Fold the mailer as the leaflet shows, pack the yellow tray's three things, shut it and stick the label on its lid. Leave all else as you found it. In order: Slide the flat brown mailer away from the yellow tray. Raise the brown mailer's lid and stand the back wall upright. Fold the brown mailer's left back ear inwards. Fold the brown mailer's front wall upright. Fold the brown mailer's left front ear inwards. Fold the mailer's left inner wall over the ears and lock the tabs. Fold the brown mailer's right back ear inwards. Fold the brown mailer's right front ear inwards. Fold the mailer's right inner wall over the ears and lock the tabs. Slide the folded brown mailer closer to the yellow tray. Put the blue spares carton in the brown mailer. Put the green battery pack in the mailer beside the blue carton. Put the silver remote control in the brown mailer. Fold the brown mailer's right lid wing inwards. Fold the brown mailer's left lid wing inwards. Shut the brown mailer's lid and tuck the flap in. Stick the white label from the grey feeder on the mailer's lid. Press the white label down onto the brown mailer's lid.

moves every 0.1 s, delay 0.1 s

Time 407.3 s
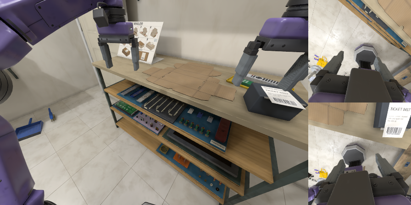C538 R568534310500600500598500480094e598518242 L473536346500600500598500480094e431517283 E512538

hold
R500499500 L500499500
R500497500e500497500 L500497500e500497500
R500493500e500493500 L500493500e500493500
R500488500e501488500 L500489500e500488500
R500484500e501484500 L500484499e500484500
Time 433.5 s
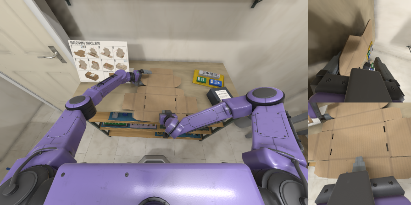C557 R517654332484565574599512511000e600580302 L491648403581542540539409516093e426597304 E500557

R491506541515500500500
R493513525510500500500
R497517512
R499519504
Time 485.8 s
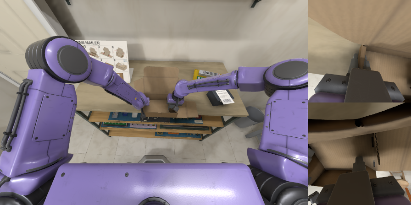C557 R528658341479598499598521498000e593553303 L483659353501586552600500498013e450538301 E500557

R505450504513500505500e525471474
R506448498512499505500
R504463498508499504500
R502480499
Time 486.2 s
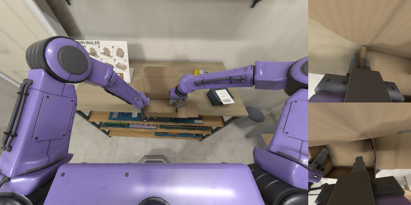C557 R529644344475596513597525502000e600545297 L483659353501585552600500498013e450538302 E500557

hold
R499499501500500500500
hold
hold
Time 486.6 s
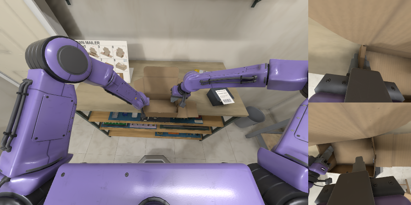C557 R530638343473595517596527504000e602542293 L483659353501586552600500498013e451538301 E500557

R499501501e503504500
Re507510500
R500501501500500500540e511516500
R514501498500501501540e521515491
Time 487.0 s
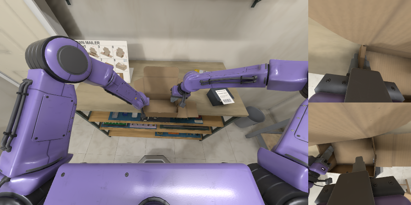C557 R530638343473595517596527504000e603543293 L483659353501586552600500498013e451538301 E500557

R534500493501502504540e537513474
R552500488501502506524e550517458
R561500484501503507500e556523445
R564500483500503507500e554531438
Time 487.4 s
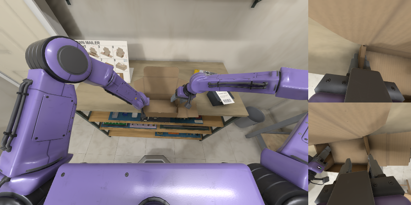C557 R539638342470594518595530502054e614548287 L483659353501586552600499498013e451538301 E500557

R564501483500503507500e548539433
R564501484500502507500
R564501483500502507500
R559505482498503509500
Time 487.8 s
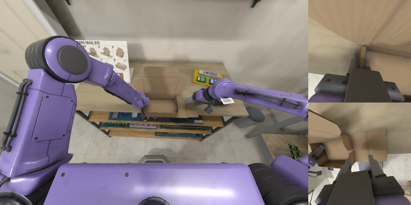C557 R560638336463591520592538499055e631559265 L483659353501586552600500498013e451538301 E500557

R552512479495504512500
R544519478491505515500
R540523477489505518500
R533527480490504516500
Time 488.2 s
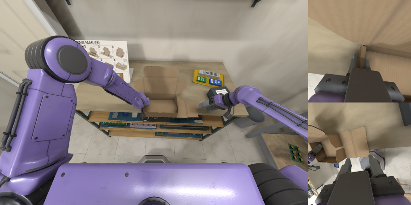C557 R578641330452586518587549494055e637578244 L483659353501585552600500498013e450538301 E500557

R524533487492503513500
R513538494495501508500
R506542500498500505500
R501542502499500503500
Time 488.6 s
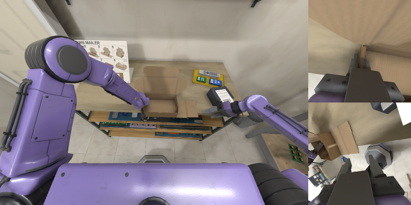C557 R587651325439578512577562485055e636583240 L483659353501585552600500498013e450538301 E500557

R500539503
R498536504
R495535504
R486528504
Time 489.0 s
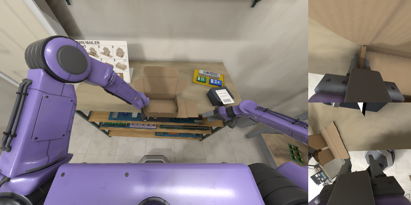C557 R587664325437577511575564485055e636572253 L483659353501585552600500498013e450538301 E500557

R477518503
R476500502
R481481501
R486465501
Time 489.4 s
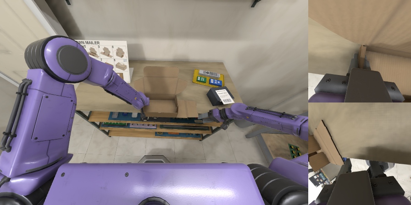C557 R582671326437577511575564485055e633569263 L483659353501585552600500498013e450538301 E500557

R484456501e506493475
R477453504501498500500
R473454509503495500500 L500508500
R470457515505492500500
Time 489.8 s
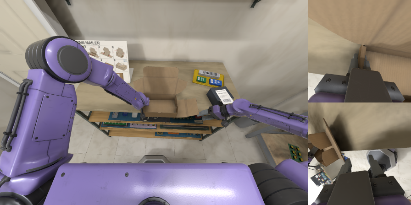C557 R577658326437577512575564485054e635567256 L482659353501585552600500498013e450538302 E500557

R466462519506490501500
R461468523506489502500
R456474525506489503500
R452482525505491504500
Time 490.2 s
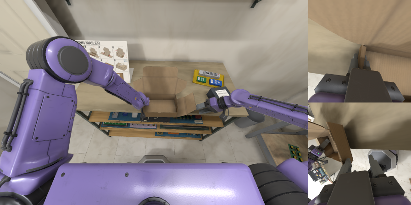C557 R567645331436576510576565497054e633561261 L482660353501586552600500498013e451538302 E500557

R450488523504495505500
R450495519502498504500
R452501514
R456506510
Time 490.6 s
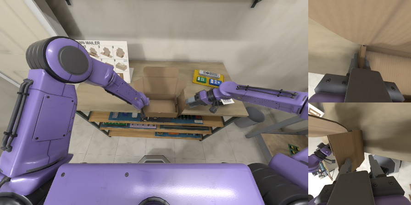C557 R551640338432572508573568506054e627556273 L482660353501586551600500498013e451538301 E500557

R460511508
R469512508501501496500
R480511509503502489500
R489509509505503482500
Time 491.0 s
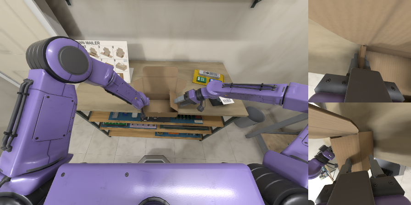C557 R538643341432572509573568506054e619555284 L482660353501586551600500499013e451538301 E500557

R494508509506504479500
R497508510507504478500
R499509511508505478500
R500510511510505478500
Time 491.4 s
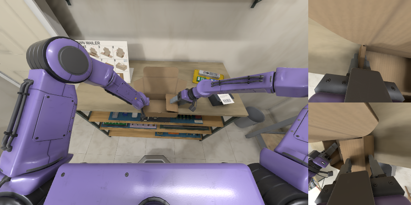C557 R534645343448584515585552508055e605541291 L483660353501586552600500498013e451539302 E500557

R500510511511506479500
R501510511512506479500
R501511511513506480500
R501509510511505484500
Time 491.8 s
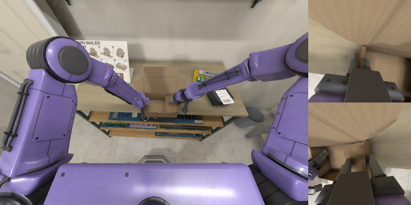C557 R534648346470591528595529507055e577527295 L483660353501586552600500498013e451539302 E500557

hold
hold
hold
R501502502500500499500
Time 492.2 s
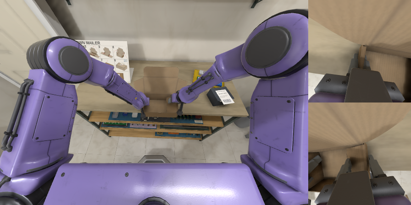C557 R534650348484591538599516505055e556525293 L483660353501586552600500498013e451538302 E500557

hold
hold
hold
hold
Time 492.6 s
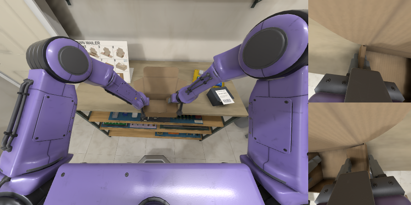C557 R534650348484591538599515505055e555525293 L483660353501586552600500498013e451538302 E500557

Re502501500
hold
Re506501501
hold
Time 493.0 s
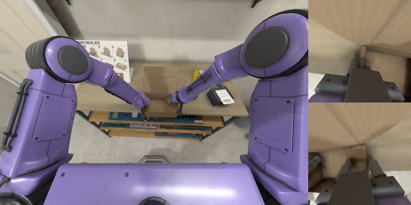C557 R534650348484591538599515505055e555524293 L483659353501586551600500498013e451538301 E500557

Re507501502
hold
Re508501502
hold
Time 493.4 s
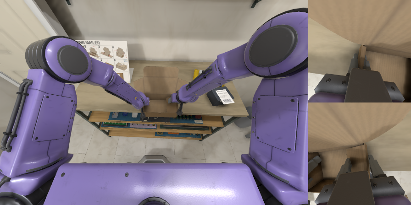C557 R534650348484591538599515505055e557525294 L483659353501586551600500498013e451538301 E500557

Re509502502
R501505504503502496500
R501509507507505491500
R503513509510506487500e470511505
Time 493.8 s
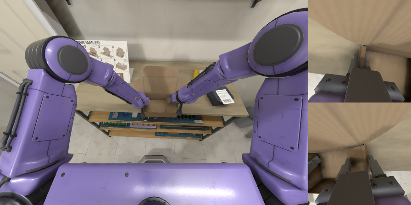C557 R534650349486591540599513504055e559525294 L483659353501586551600500498013e451538301 E500557

R505514510511506488500e473514507
R510514509509504491500
R514514508507502495500
R513511506
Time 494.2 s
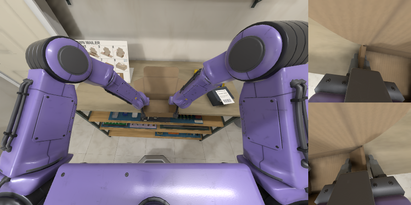C557 R536655351500586550600501499055e552529296 L483659353501586551600500498013e451538301 E500557

R509507504
R504503503501500500500
hold
R500501502
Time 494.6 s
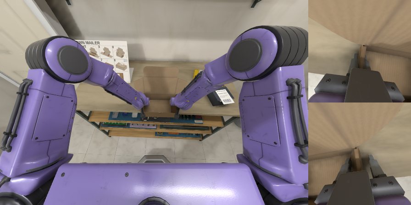C557 R539657352500585553600500499055e554531299 L483659353501586552600500498013e451538301 E500557

hold
R500501501500500499493
R500502501
R501502501500500500493
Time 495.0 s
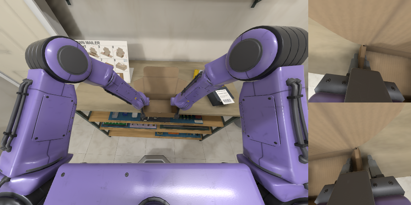C557 R539657352501585553600500499048e554532299 L483659353501586552600500498013e451538301 E500557

R500502502500500500500
R502502502500500500493
hold
R503502502500501499493
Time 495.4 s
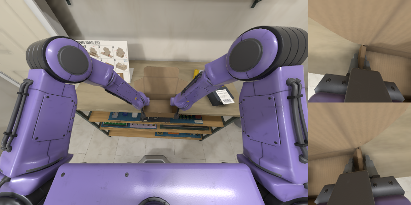C557 R538657352500585553600501499036e555532299 L483659353501586552600500498013e451538301 E500557

hold
R505502502500501499493
hold
R504502502500500498493
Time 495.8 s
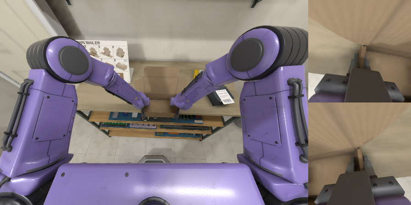C557 R538657352499585553600502499026e555532299 L483659353501586552600500498013e451538301 E500557

hold
R503502502500501497493
R503503502
R503503501500501498493
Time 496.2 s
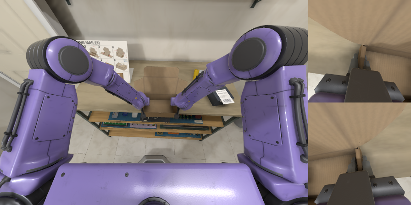C557 R538656352499585553600502499020e556532299 L483659353501586551600500498013e451538301 E500557

hold
R501502501500500498493
hold
R501501501499500498493
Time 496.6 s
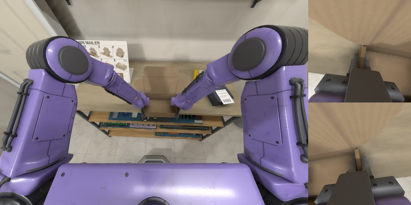C557 R538656352499585553600502499017e556532299 L483659353501586551600500498013e451538301 E500557

R501500501
R501499501
hold
R500499501
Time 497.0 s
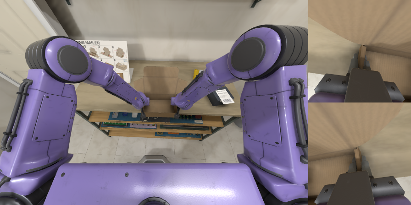C557 R539656352500585553600501498016e555531298 L483659353502586551600499498013e451538301 E500557

R500500501500500499500
hold
R500501501500500499492
hold
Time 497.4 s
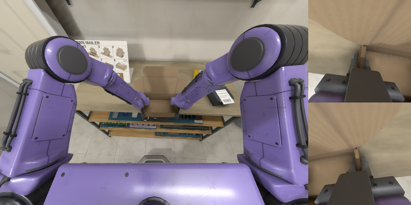C557 R539656352500585553600501498015e554531298 L483659353502586552600499498013e450538301 E500557

hold
hold
hold
hold
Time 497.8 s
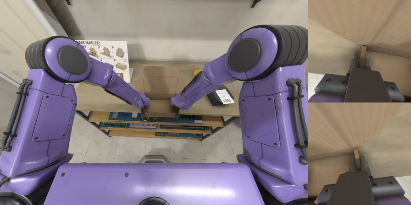C557 R539656352501585553600500498013e553531298 L483659353501586552600499498013e450538301 E500557

R498506502500500501508 L499508501502500501508
R498512502 L498509501
R498515502 L498510501
R498516501500500500508 L498510502
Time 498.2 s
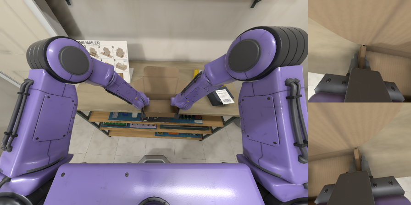C557 R539657353501585553600500498015e554532299 L483660353501586551600500498013e451538302 E500557

R498517501 L498511502
R498515501 L498512502503500500500
R498514501
hold
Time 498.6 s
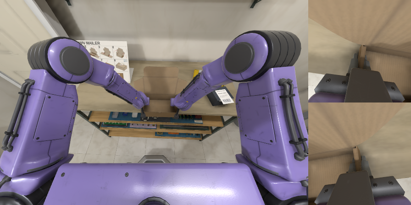C557 R539659353501585553600500498015e554534301 L483660354501586551600500498013e451539303 E500557

R498512502501500500500
R498512502
L498512502503500500508
hold
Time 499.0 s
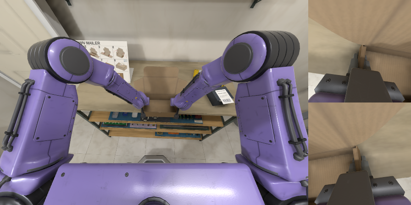C557 R539659353501586552600500498014e553534301 L483660354501586551600500498013e451539303 E500557

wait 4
R498505503502500500505 L498506502503500500505
R499499503 L498501503
R500498507 L500500506
R502498511 L502499511
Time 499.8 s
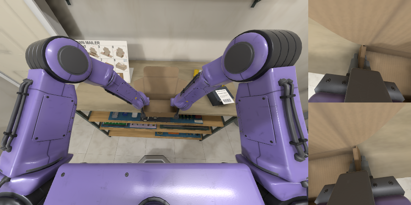C557 R539659352501586552600500498014e553533299 L483659353501586552600500499013e451538301 E500557

R506499516 L506500516e511504501
R509500521 L510501521e517506501
R513500528 L513502528e516510502
R515501534 L516502534e507517507
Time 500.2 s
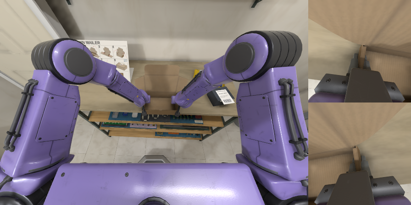C557 R541659357501585553600500498014e555534300 L485659359501585553600500499013e453539301 E500557

R516501537 L516502538e504521509
R516500539501501499500 L516502540e502523510
R516500539 L516502540501501500500e502525510
R516500538 L517502539e499527510
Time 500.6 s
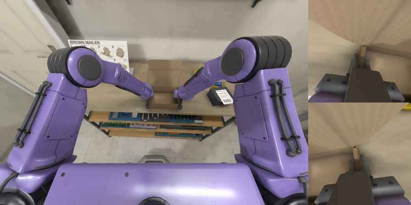C557 R546659369501585552600500498014e555537302 L490659370501585553600500498013e456544303 E500557

R515500535502501500500 L515502535e499528510
R513500530 L513502531e500527509
R510500524 L511502524
R507500518502501499500 L508502519
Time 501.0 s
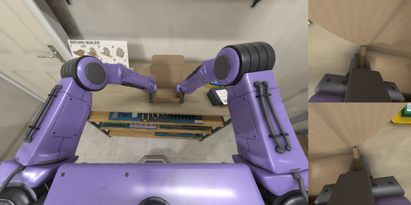C557 R551659380501585552600500498014e553542304 L494659381501585553600500498013e454553306 E500557

R504501511
hold
R500501503
hold
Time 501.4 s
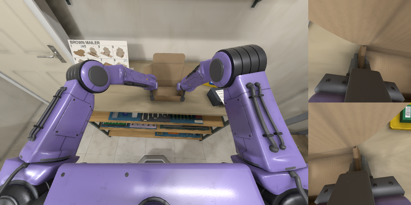C557 R552658383502585553600500498014e552544305 L496658385501585553600500498013e454557308 E500557

hold
R501490502500500500516 L500490502500500500517
R502477501 L500477501
R502465496498500500500 L499463497498500500500
R501457489496500500500 L499456489496500500500
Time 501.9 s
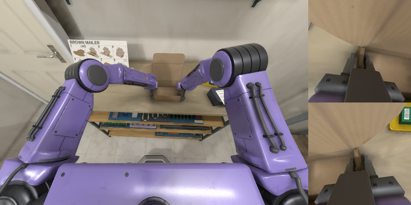C557 R552656383501585552600500498030e551542303 L496656385501585553600500498030e454555306 E500557

R501452480491500501500 L497452479491500501500e475470493
R502450472487500501500e479465470 L494452471487500500500
R504459462486500501500e492464470 L481460462486500500500
R505470454487500501500 L467470453487500499500
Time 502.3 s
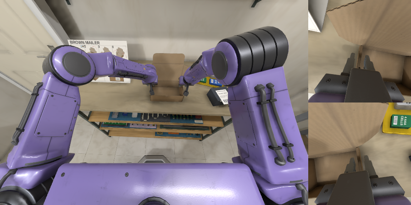C557 R553641379501589546600500498030e545532296 L495641380501589546600500498030e447545305 E500557

R505480448488499502500 L455479447488500498500
R504483446488498503500 L451482443488500498500
R504484445488498503500 L449484443488500498500e440476471
R504484446488498503500 L449485443488500498500e439482468
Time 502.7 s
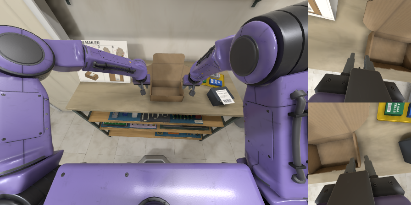C557 R554632363499594533600502499030e546521286 L483632364503594534600498498030e431533298 E500557

R504485446489498503500 L448485443488499498500e438487464
R504485446489498503500 L449485443488499498500e440491460
R504484445489498503500 L449484443488499498500
R504484445488498502500 L450484443488500498500
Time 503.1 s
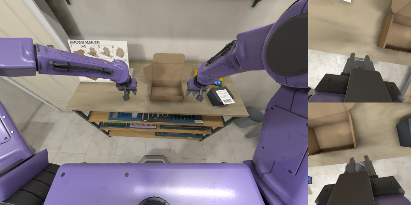C557 R556627345495597522600505500030e549512276 L466627345505597522600495499030e411528286 E500557

R504484445488498502500 L449485443488500498500
R504485448489499502500 L452486445489500498500e448511446
R503489462492499502500 L466491460492500498500e463512460
L483495477495500499500e481509479
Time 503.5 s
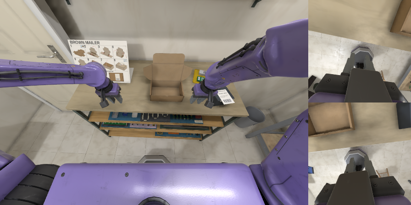C557 R558621328492599510600507502030e550507266 L450621327508599510600492500030e393528269 E500557

hold
L499501499
hold
hold
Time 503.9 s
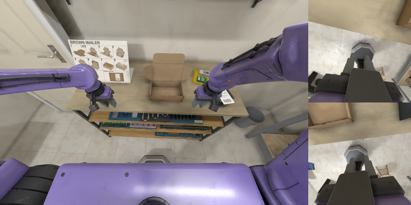C557 R558620323491599506600509502030e551505262 L446620321509599506600491500030e388530263 E500557

hold
hold
R500499498 L500499499
R500498498 L501499498
